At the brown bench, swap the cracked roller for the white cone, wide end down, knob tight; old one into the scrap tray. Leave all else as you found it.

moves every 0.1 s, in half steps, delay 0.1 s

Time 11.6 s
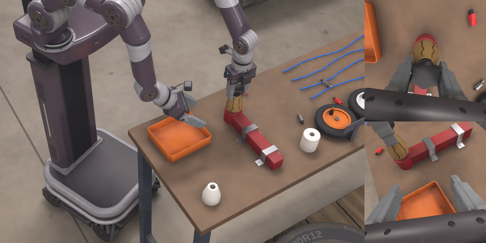C548 R528828554573566519525500403086e466724553 L559831579500600499583500556045e520725613

L496496504502392500500
L496496504502392500500
R498498500 L496496502504394502500
L496496502504392502500
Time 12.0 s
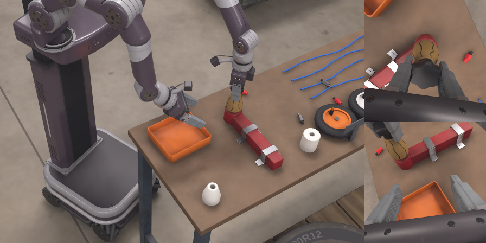C548 R528828554573566519525500403086e466724553 L559831580501600499515501599045e520725614

L496496502502392502500
L496496502504394502500
L496496502504394502500
L496496502502392502500
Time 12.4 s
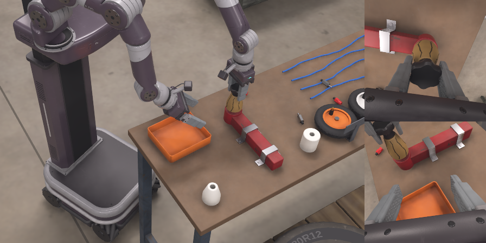C548 R528827554573566519525500403086e466724553 L559831580501600499438501579045e520725614

L496496500502392502500
L496496500502392502500
L496496500502392502500
L498496500502396502500
